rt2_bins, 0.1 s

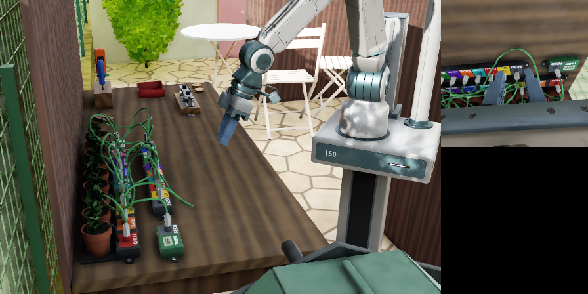R 486 -279 197, 24 -30 -92, 78 63 0, 29. Base. Camera 1598 256 699, -83 -40 -39, -44 90 0

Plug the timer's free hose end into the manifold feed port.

0 128 128 128 128 128 128 96 128 128 128
